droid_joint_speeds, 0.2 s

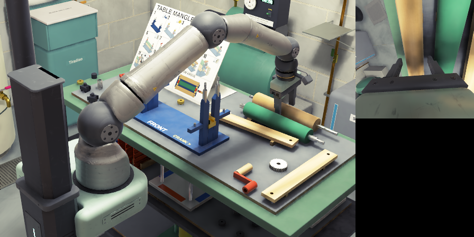R joints 11 54 5 63 -4 54 83, 734 -102 56, 15 0 -99, -99 0 -15, 68. Torso joints 526. Base. Camera -645 -963 904, 62 61 -50, 71 -70 2

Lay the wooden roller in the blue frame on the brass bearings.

[0.00, 0.11, -0.01, -0.04, 0.00, -0.07, -0.01, 0.38, 0.000, 0.000, 0.000, 0.00]
